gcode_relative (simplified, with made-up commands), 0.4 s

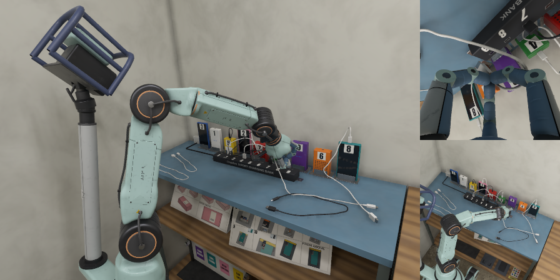R 517 -203 103, 64 -4 -77, 74 31 60, 2, tips 0 -8 131, 9 4 132, -9 4 131. Base. Camera -294 -567 527, 69 64 -34, 65 -75 -11

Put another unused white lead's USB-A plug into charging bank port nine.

G91 G1 X43.4 Y4.5 Z-17.5 A11.1 B-0.7 C-8.4 S0.0
